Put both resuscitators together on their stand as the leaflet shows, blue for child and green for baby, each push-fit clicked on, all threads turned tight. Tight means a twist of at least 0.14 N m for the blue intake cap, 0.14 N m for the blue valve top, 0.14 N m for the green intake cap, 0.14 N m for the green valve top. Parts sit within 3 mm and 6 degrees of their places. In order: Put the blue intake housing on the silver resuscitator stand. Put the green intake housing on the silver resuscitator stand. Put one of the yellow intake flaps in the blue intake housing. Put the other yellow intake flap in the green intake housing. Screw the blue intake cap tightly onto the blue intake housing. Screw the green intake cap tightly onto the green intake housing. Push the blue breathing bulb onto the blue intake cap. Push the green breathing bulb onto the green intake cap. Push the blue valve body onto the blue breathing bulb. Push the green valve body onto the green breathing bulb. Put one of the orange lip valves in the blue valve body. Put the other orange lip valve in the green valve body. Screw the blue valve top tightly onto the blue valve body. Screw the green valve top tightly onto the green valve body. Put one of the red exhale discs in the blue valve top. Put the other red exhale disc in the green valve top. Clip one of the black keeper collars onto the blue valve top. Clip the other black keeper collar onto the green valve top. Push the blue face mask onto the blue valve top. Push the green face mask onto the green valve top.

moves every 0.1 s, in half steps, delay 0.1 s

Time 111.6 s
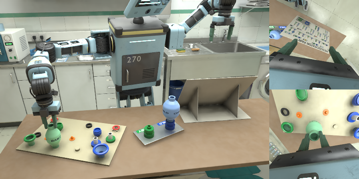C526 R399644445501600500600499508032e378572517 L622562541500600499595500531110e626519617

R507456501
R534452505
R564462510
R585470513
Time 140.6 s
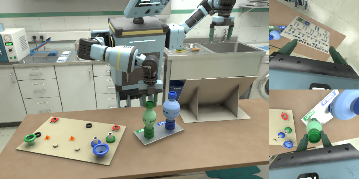C526 R518626464500600499600500508042e445560485 L622562542500600500595500531110e626519617

R498502501
R498500501
hold
hold
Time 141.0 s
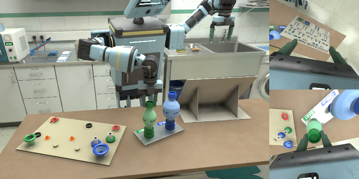C526 R517626464501600500600499508042e444560485 L622562541500600499595500531110e626519617

hold
R500500500501500502516
hold
hold
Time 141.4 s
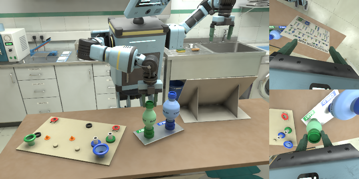C526 R517626464500600500600500508058e445560485 L622562541500600499595500531110e626519617

R500502500500500500500
hold
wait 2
R500478500
R496456500
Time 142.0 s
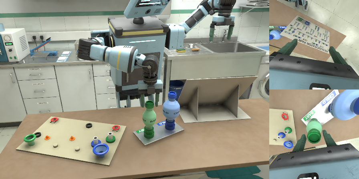C526 R517625464500600500600500508058e444560486 L622562541500600499595500531110e626519617

R481444498e479468506
R458450497e459470507
R423472494e428482509
R395496492
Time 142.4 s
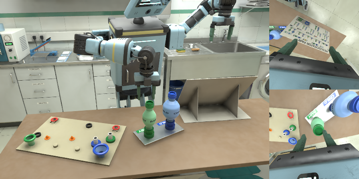C526 R508615463500600500600500508058e435554487 L622562541500600499595500531110e626519617

R379520492
R377536491500500500471
R379544492e398524529
R380548493e404524537
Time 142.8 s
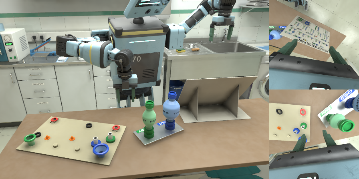C526 R482621462501600500600499508044e412558493 L622562541500600499595500531110e626519617

R382550492e411528541
R382552492e417530544
R382560492e423534548
R385556491e431530550
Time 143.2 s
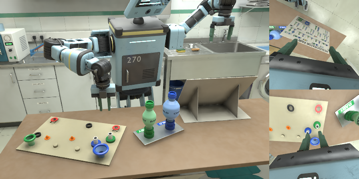C526 R456633460501600500600499508029e393565502 L622562541500600500595500531110e626519617

R384560492
R385566493
R390568491
R397570491
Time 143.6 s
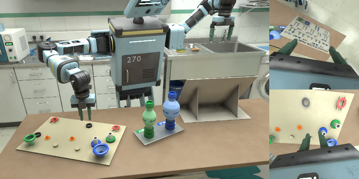C526 R432646459501600500600499508029e381572513 L622562541500600499595500531110e626519617

R414570494
R434566498
R459556498
R479542499
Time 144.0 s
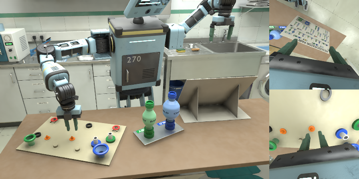C526 R417660458501600500600499508029e378576517 L622562541500600499595500531110e626519617

R493526499
R499512498
R502504499
hold
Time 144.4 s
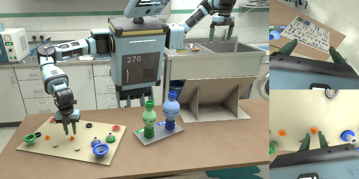C526 R416664458500600500600500508029e378577517 L622562541500600499595500531110e626519617

hold
R500514500e505496493
R500526500
R500528500501500502500
R501524502
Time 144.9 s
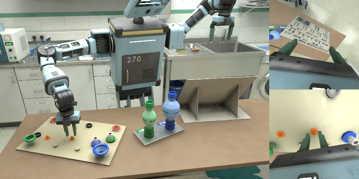C526 R416668458500600500600500508029e380577515 L622562541500600500595500531110e626519617

R501516502
R498508501
hold
hold
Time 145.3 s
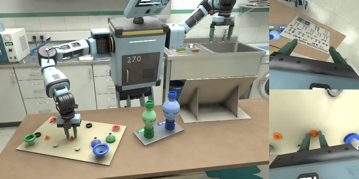C526 R416671458500600500600500508029e380578514 L622562541500600499595500531110e626519617

hold
R500500500500500500481
hold
hold
hold
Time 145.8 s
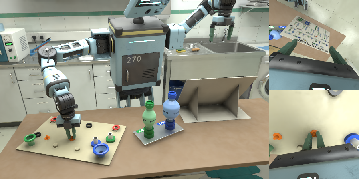C526 R416671458500600500600500508013e380578514 L622562541500600499595500531110e626519617

hold
hold
R507484501
R520468503
R547466508
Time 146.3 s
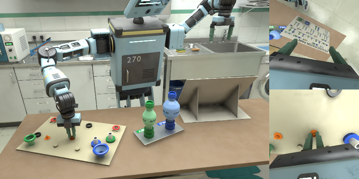C526 R417668458500600500600500508013e380577515 L622562541500600500595500531110e626519617

R573474515
R593468516
R600458517e532482466
R600448517e536476464
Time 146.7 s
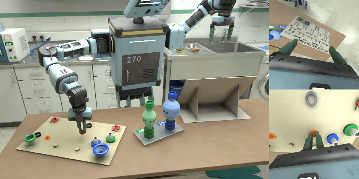C526 R436660462500600500600500508013e385575509 L622562541500600500595500531110e626519617

R597442518e538478465
R595438519e539478467
R594436517e545474464
R591436517e551472463
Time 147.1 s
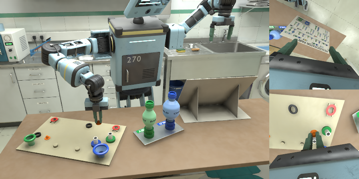C526 R457647465500600500600500508013e393569502 L622562541500600499595500531110e626519617

R594436517e556470465
R596432517e562468467
R594438517e567468468
R594440517e572468470
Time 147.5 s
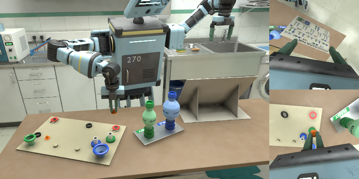C526 R477633469499600500600501508013e407563494 L622562541500600500595500531110e626519617

R596440517e576466473
R597444518
R597448518
R601448518
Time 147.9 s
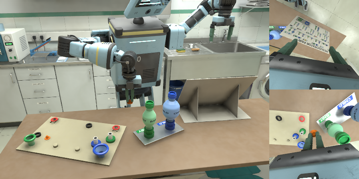C526 R498620472499600500600501508013e424556489 L622562541500600500595500531110e626519617

R604456519e597472492
R607462520
R608468519
R608478519
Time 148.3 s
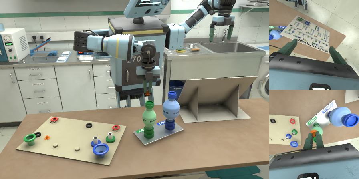C526 R521612476499600500600501508013e446552487 L622562541500600500595500531110e626519617

R608484519e606494514
R598496517e597498518
R584504516
R560514512
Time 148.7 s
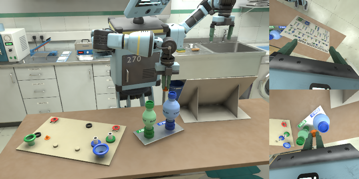C526 R542610480499600500600501508013e467552491 L622562541500600500595500531110e626519617

R539516507
R519514502
R504510500
R500506500
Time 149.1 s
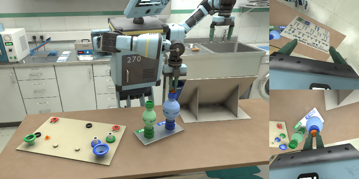C526 R548613481499600500600501508013e472554492 L622562541500600499595500531110e626519617

hold
hold
hold
R500502500
R500506500
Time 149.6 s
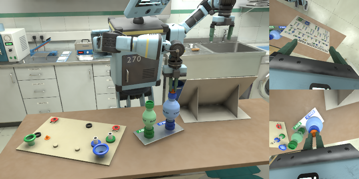C526 R548613481500600500600500508013e472554492 L622562541500600499595500531110e626519617

R500508500
R500508500
R500508500
R500510500
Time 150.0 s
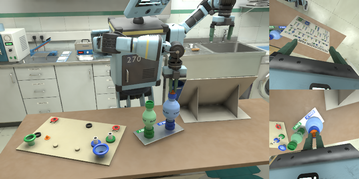C526 R548615481500600500600500508013e472555492 L622562541500600499595500531110e626519617

R500508500
R500506500
hold
hold
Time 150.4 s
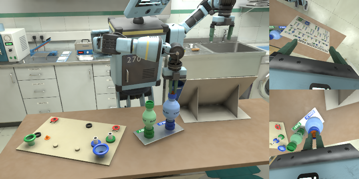C526 R548616481500600500600500508013e472556491 L622562541500600499595500531110e626519617

hold
R499500498500500500515
hold
hold
hold
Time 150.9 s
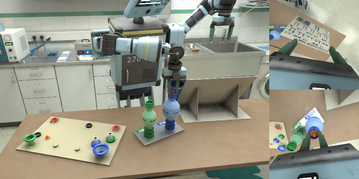C526 R548616481500600500600500508028e472556491 L622562541500600499595500531110e626519617

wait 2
R496480500
R488462499
R462466495e463474494
R430488490e432480485
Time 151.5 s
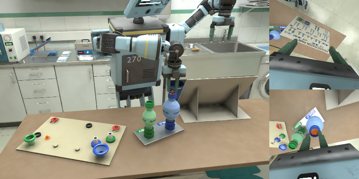C526 R546611481500600500600500508028e468552491 L622562541500600499595500531110e626519617

R401508485e404492479
R384520483e389502480
R377528484
R376530484
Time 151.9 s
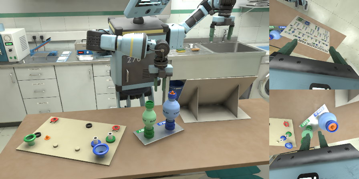C526 R524614478500600500600500508028e445552487 L622562541500600500595500531110e626519617

R377532484
R377534484e390516513
R376536482e390516522
R376534482e390520531
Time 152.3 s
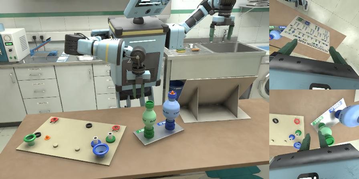C526 R497621474500600500600500508028e419556490 L622562541500600499595500531110e626519617

R377534484
R375534483
R375536483
R376534482
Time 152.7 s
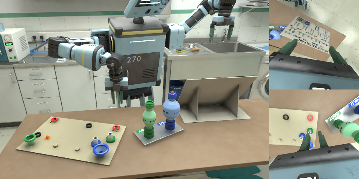C526 R474627471500600500600500508028e402561497 L622562541500600499595500531110e626519617

R377534484e419522561
R377534484
R376534482
R376536482
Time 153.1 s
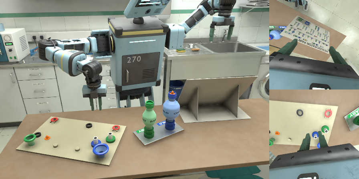C526 R444636468500600500600500508028e381569514 L622562541500600499595500531110e626519617

R377536484
R377536484
R379538483
R382542483
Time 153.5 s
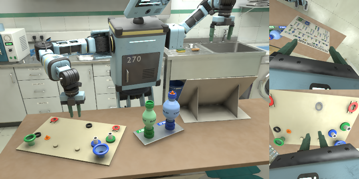C526 R417644464500600500600500508028e372573526 L622562541500600499595500531110e626519617

R385546484
R387550485
R403550486
R423550490
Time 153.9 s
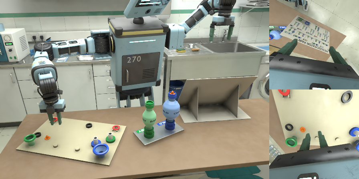C526 R392654461500600500600500508028e370576531 L622562541500600499595500531110e626519617

R452544493
R473536496
R489524496
R497512499
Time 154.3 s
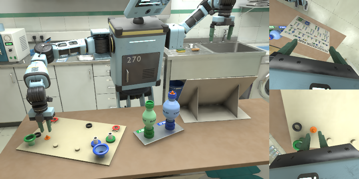C526 R383663460500600500600500508028e370577529 L622562541500600499595500531110e626519617

R500504500
R500502500
hold
hold
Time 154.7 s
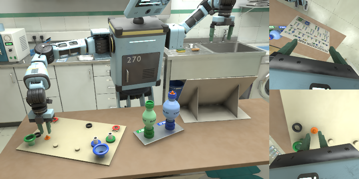C526 R382664460500600500600500508028e371577529 L622562541500600499595500531110e626519617

hold
R502512499499500498500
R502526499
R500530500
R500524500
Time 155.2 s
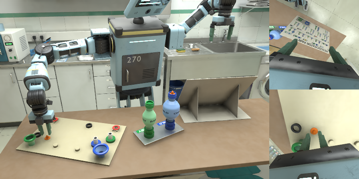C526 R383667460500600500600500508028e371577528 L622562541500600499595500531110e626519617

R500516500
R500508500
R500502500
hold
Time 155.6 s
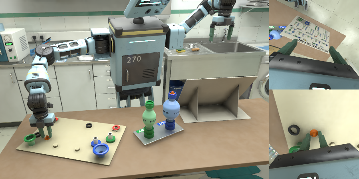C526 R383670460501600500600500508028e372578526 L622562541500600499595500531110e626519617

hold
R500500500500500500482
hold
hold
hold
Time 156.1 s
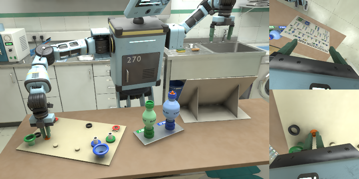C526 R383670460501600500600500508013e372578526 L622562541500600499595500531110e626519617

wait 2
R504480500
R513460500
R543462501
R573476503
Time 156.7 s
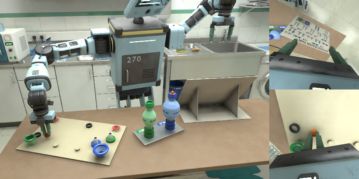C526 R387665460501600499600499508013e371577528 L622562541500600499595500531110e626519617

R598488504
R610494505
R615496505
R616492504e532494452
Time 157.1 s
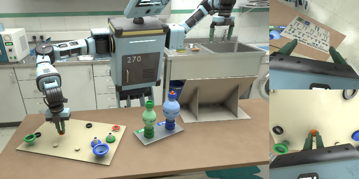C526 R409662461500600499600500508013e374577522 L622562541500600500595500531110e626519617

R616486504
R614478503
R610472505
R608464506
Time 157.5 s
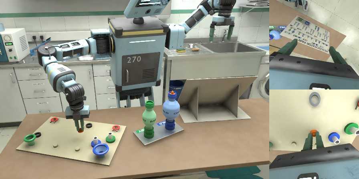C526 R434658461500600500600500508013e383576512 L622562541500600500595500531110e626519617

R607456504e550482452
R605450503
R603444504
R599444506
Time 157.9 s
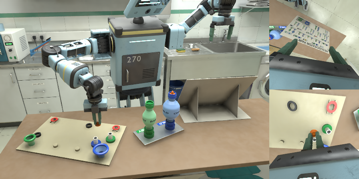C526 R454649462500600499600500508013e391573504 L622562541500600499595500531110e626519617

R598438504
R596434503e568466461
R596432503
R593432502
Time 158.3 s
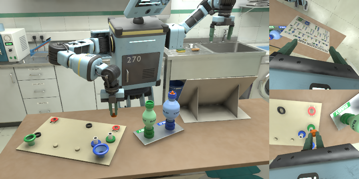C526 R478634462500600500600500508013e408566493 L622562541500600500595500531110e626519617

R593432502
R594434504
R597436505e588464483
R597442505e590464488
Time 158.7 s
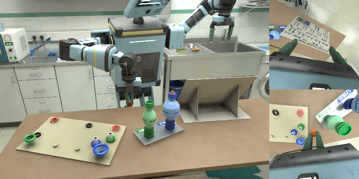C526 R498619463500600500600500508013e426559488 L622562541500600500595500531110e626519617

R593458502
R581482504
R559504502
R536518500
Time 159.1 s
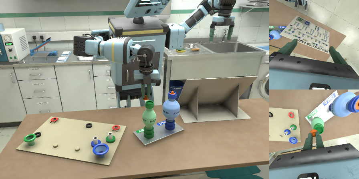C526 R515614464500600500600500508013e442557486 L622562541500600500595500531110e626519617

R516520501
R504512500
hold
R498502501
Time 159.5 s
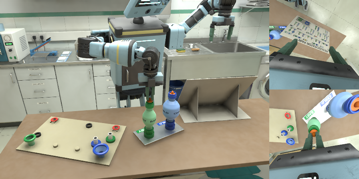C526 R518617464500600500600500508013e444558486 L622562541500600499595500531110e626519617

hold
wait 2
R500502500
R500506500
R499510498
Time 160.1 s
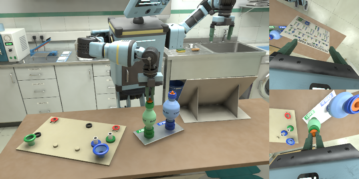C526 R517617464501600500600500508013e444559486 L622562541500600499595500531110e626519617

R499510498
R500510500
R501510502
R500508500
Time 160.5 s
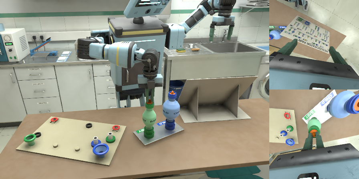C526 R517619464500600500600500508013e444560486 L622562541500600499595500531110e626519617

R500504500
R500502500
hold
hold
R500502500500500500515
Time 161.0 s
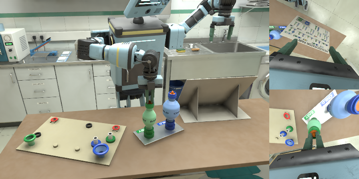C526 R517620464501600500600500508013e444560486 L622562541500600499595500531110e626519617

hold
hold
hold
R500498500
hold
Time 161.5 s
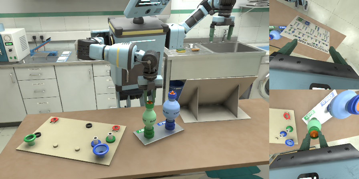C526 R517620464500600500600500508028e444560486 L622562541500600499595500531110e626519617

hold
hold
R497478499500498500500
R492458497500492500500
R469458491500472500500e473476505
